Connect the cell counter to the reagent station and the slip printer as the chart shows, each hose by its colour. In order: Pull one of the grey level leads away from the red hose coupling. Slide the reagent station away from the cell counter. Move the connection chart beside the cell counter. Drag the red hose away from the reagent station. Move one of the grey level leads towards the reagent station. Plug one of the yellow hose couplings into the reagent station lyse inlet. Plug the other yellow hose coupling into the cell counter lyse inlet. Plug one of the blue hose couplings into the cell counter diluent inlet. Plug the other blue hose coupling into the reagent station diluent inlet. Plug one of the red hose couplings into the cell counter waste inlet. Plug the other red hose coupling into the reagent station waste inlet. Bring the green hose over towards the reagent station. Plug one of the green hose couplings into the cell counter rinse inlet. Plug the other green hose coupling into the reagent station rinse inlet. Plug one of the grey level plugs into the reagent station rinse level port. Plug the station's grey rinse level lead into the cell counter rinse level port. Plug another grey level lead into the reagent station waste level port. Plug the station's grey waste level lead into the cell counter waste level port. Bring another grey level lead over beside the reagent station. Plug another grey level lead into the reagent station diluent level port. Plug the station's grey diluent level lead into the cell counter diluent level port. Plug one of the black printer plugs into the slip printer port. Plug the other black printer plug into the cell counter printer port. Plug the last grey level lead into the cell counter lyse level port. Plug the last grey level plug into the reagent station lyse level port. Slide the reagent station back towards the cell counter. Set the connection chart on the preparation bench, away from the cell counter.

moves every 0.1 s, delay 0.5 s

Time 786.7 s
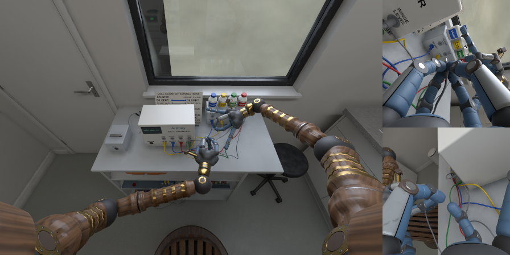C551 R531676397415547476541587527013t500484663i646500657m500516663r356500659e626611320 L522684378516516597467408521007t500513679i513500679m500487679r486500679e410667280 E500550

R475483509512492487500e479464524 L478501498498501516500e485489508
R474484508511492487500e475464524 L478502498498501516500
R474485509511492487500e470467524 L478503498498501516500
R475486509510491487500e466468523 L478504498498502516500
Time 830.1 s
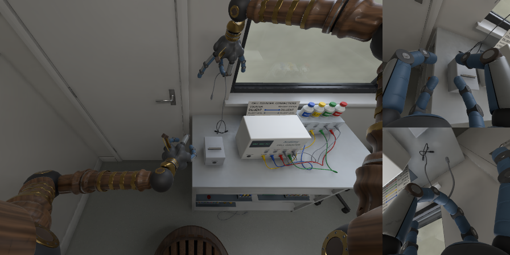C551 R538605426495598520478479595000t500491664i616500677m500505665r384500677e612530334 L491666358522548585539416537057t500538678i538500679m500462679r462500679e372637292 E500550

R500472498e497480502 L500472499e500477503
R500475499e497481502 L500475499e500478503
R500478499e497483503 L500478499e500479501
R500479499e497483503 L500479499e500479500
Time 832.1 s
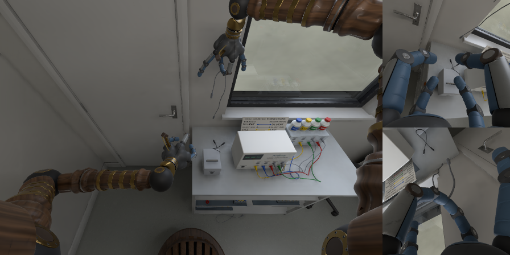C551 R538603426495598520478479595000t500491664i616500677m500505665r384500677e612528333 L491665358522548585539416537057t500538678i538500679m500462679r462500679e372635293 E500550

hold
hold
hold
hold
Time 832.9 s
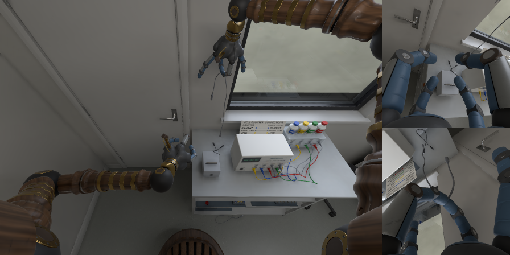C551 R538605426495598520478479595000t500491664i616500677m500505665r384500677e612530333 L491666358522548585539416537057t500538678i538500679m500462679r462500679e371637292 E500550

hold
hold
hold
hold
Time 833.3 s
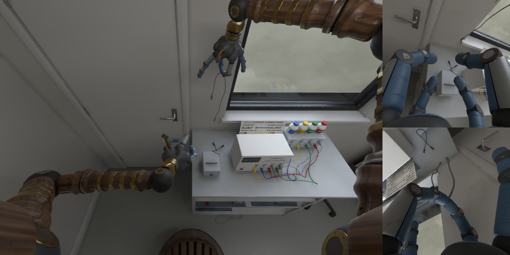C551 R538605426495598520478479595000t500491664i616500677m500505665r384500677e612530334 L491666358522548585539416537057t500538678i538500679m500462679r462500679e371637292 E500550

R505499488501503501500
R511500476503508501500e522503488
R517499466504512502500e531505482
R520499461505514503500e536509478
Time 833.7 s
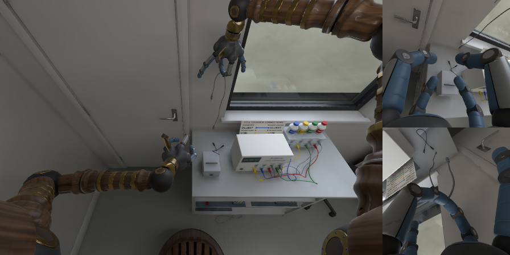C551 R538605426495598520478479595000t500491664i616500677m500505665r384500677e612530334 L491666358522548585539416537057t500538678i538500679m500462679r462500679e371637292 E500550

R522500459505516504500e537512476
R521500459504516504500
R520500460504515504500
R519501459504515504500
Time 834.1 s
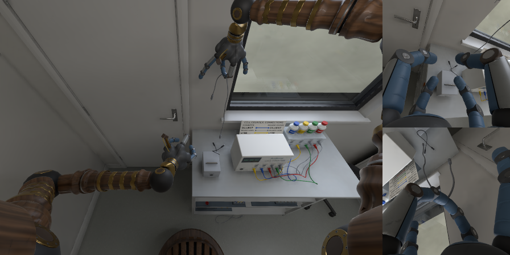C551 R541605419496597524486476596000t500491664i616500677m500505665r384500677e622530327 L491666358522548585539416537057t500538678i538500679m500462679r462500679e372637292 E500550

R519501459504515504500e530506470
R519501459505515505500e529516472
R518500462504514505500
R517500467504512504500
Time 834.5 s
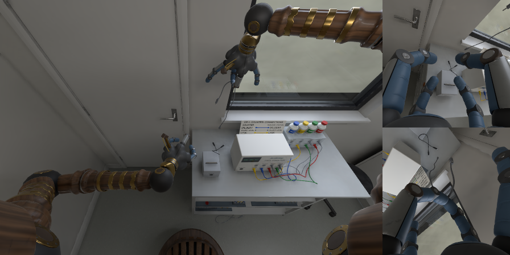C551 R550605403497595532510468594000t500491664i616500677m500505665r384500677e637531315 L490666358522548585539416537057t500538678i538500679m500462679r462500679e371637293 E500550

R513500474503509503500
R508500480502506502500
R503500490500503501500
hold
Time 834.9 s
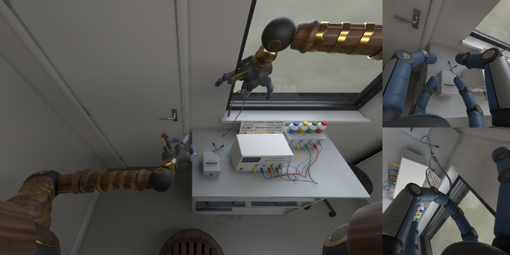C551 R560606386498592540534463586000t500491664i616500677m500505665r384500677e650534301 L491666358522548585539416537057t500538678i538500679m500462679r462500679e371637293 E500550

R498499499
R498499499500500500500
hold
hold
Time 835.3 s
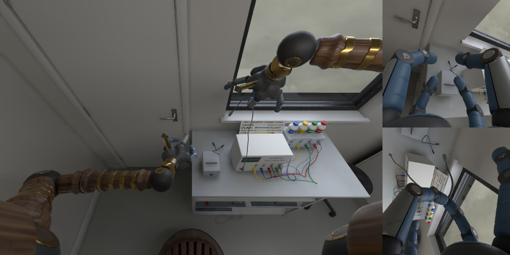C551 R565606377500590545546461580000t500491664i616500677m500505665r384500677e655535293 L490666359522548585539416537057t500538678i538500679m500462679r462500679e371637293 E500550

B499499500
B493495500
B483486500
B471477500
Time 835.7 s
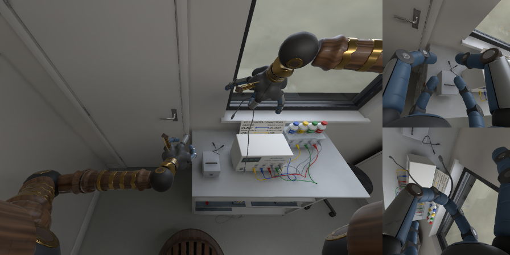C551 R565606377499590544546461580000t500491664i616500677m500505665r384500677e655535293 L491666359522548585539416537057t500538678i538500679m500462679r462500679e371637293 E500550

B461470500
B456467499
B455465499
B458468499
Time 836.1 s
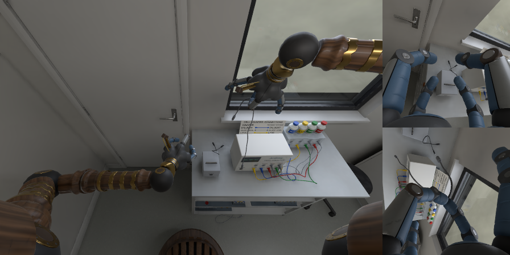C551 R565607376500590544546461580000t500491664i616500677m500505665r384500677e658535290 L491667358522548585539416538057t500538678i538500679m500462679r462500679e373637290 E500550

B465473500
B476481500
B488491500
R494500503 B497497500
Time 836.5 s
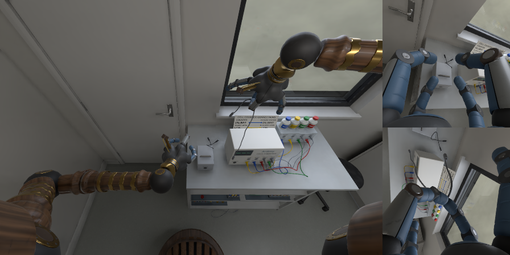C551 R565606375500590544546461580000t500491664i616500677m500505665r384500677e658535290 L491666357522548585539416537057t500538678i538500679m500462679r462500679e373637290 E500550

B501496500
B501490500
B500483500
B499477500
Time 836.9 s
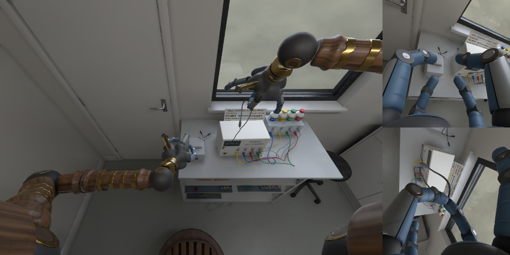C550 R564606378499590544546461580000t500491664i616500677m500505665r384500677e652536297 L489666360522548585540416537057t500538678i538500679m500462679r462500679e368637295 E500550

B499472500
B499467500
B500463500
B500460500
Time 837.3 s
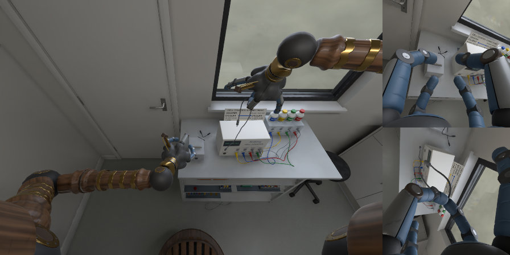C551 R566607376500590544546461580000t500491664i616500677m500505665r384500677e659535292 L491667359522548585539416538057t500538678i538500679m500462679r462500679e375637292 E500550

B501456500
B501452501
B500449501
B499446500
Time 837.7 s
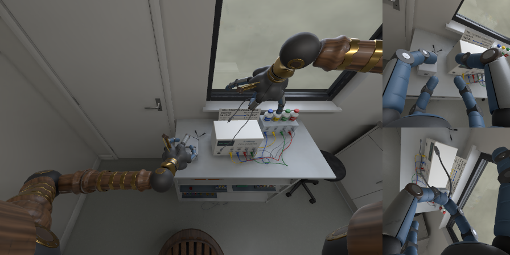C551 R565606376499590544546461580000t500491664i616500677m500505665r384500677e657535294 L491666359522548585539416537057t500538678i538500679m500462679r462500679e373637294 E500550

B500443500
B500441500
B500440500
B500439500
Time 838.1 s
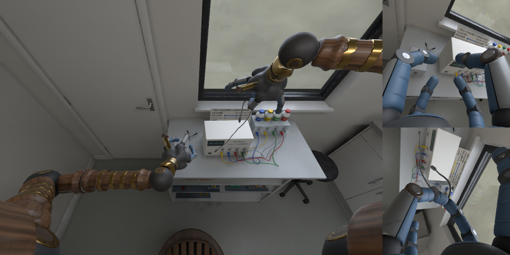C551 R565606376500590544546461580000t500491664i616500677m500505665r384500677e659535293 L491666358522548585539416537057t500538678i538500679m500462679r462500679e375637292 E500550

B500439501
B500439501
B500440500
B500440500
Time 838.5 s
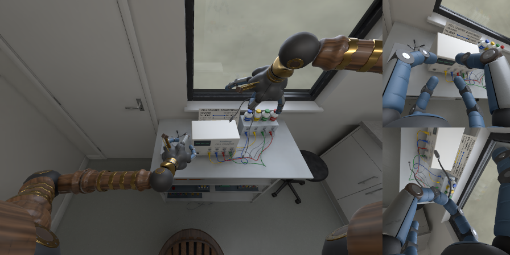C551 R565606376499590544546461580000t500491664i616500677m500505665r384500677e659535294 L491666359522548585539416537057t500538678i538500679m500462679r462500679e375637293 E500550

B500442500
B500444501
B500447500
B500450500
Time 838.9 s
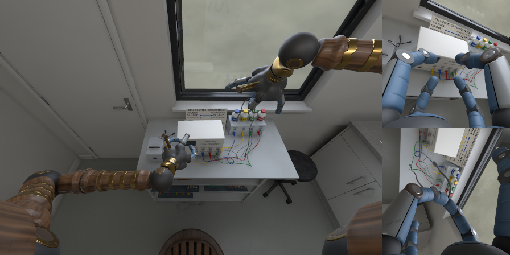C551 R565606376499590544546461580000t500491664i616500677m500505665r384500677e659535293 L490666359522548585539416537057t500538678i538500679m500462679r462500679e374637293 E500550

B500453500
B500456501
B500461501
B500465500
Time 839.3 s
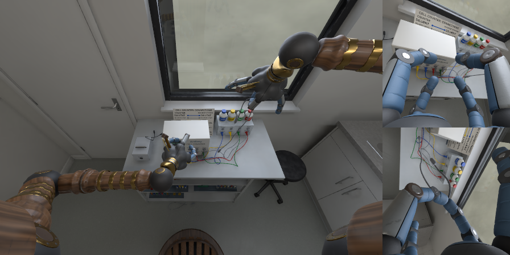C551 R565606376499590544546461580000t500491664i616500677m500505665r384500677e658535293 L490666359522548585540416537057t500538678i538500679m500462679r462500679e373637293 E500550

B500470500
B500475500
B500480500
B500485500
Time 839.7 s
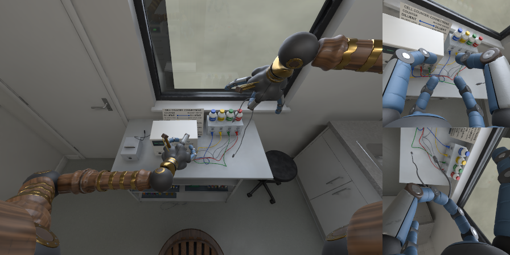C551 R565606376499590544546461580000t500491664i616500677m500505665r384500677e657535293 L490666359522548585539416537057t500538678i538500679m500462679r462500679e372637293 E500550

B500491500
hold
hold
hold
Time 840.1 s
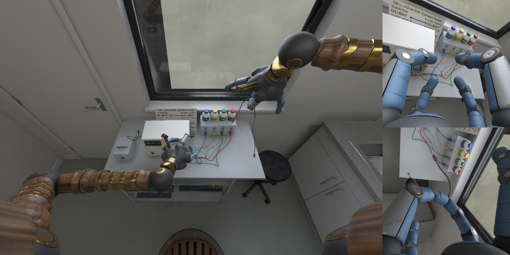C551 R564607376499590544546461580000t500491664i616500677m500505665r384500677e655535294 L490666359522548585540416537057t500538678i538500679m500462679r462500679e371637293 E500550

hold
hold
hold
hold
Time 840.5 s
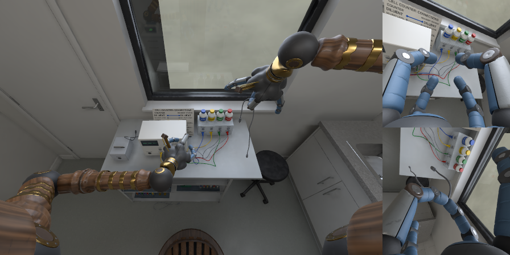C551 R564606376499590544546461580000t500491664i616500677m500505665r384500677e654535294 L490666359522548585539416537057t500538678i538500679m500462679r462500679e370637293 E500550

hold
hold
hold
hold
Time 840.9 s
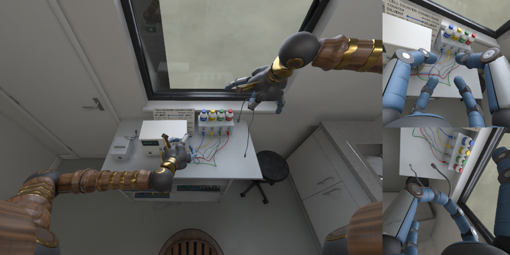C551 R565606376499590544546461580000t500491664i616500677m500505665r384500677e656535293 L491666359522548585539416537057t500538678i538500679m500462679r462500679e372637293 E500550

hold
hold
hold
hold
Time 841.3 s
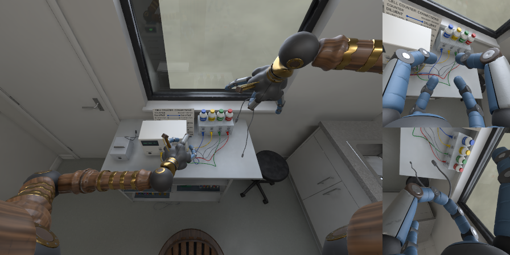C551 R565606376499590544546461580000t500491664i616500677m500505665r384500677e655535293 L490666359522548585539416537057t500538678i538500679m500462679r462500679e371637293 E500550

hold
hold
hold
hold
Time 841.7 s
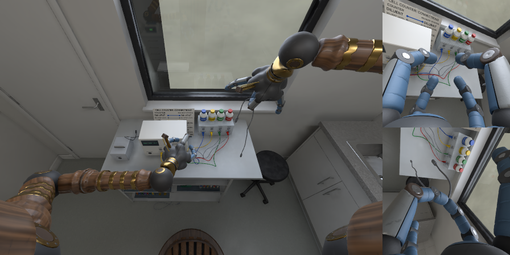C551 R565606376499590544546461580000t500491664i616500677m500505665r384500677e655535293 L491666359522548585539416537057t500538678i538500679m500462679r462500679e371637293 E500550

hold
hold
hold
hold
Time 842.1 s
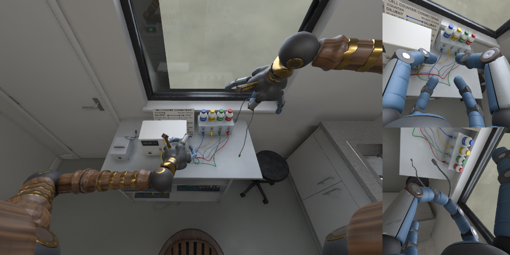C551 R565606376499590544546461580000t500491664i616500677m500505665r384500677e655535293 L490666359522548585539416537057t500538678i538500679m500462679r462500679e371637293 E500550

hold
hold
hold
hold
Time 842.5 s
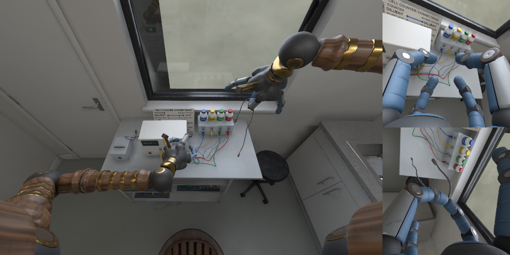C551 R565606376499590544546461580000t500491664i616500677m500505665r384500677e655535293 L490666359522548585539416537057t500538678i538500679m500462679r462500679e371637293 E500550

hold
hold
hold
hold
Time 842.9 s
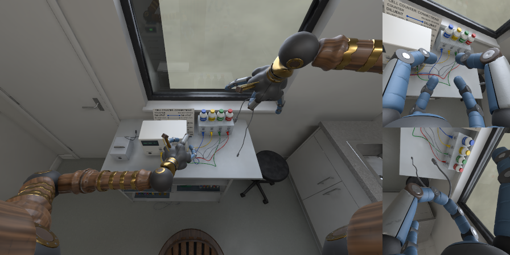C551 R565606376499590544546461580000t500491664i616500677m500505665r384500677e655535293 L490666359522548585539416537057t500538678i538500679m500462679r462500679e371637293 E500550

hold
hold
hold
hold
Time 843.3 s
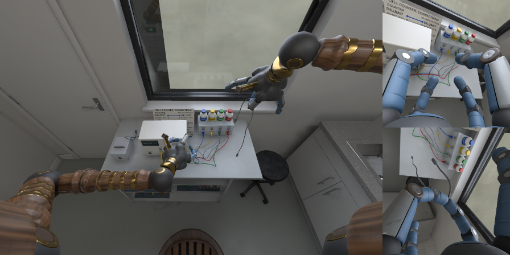C551 R565606376499590544546461580000t500491664i616500677m500505665r384500677e655535293 L490666359522548585539416537057t500538678i538500679m500462679r462500679e371637293 E500550

hold
hold
hold
hold
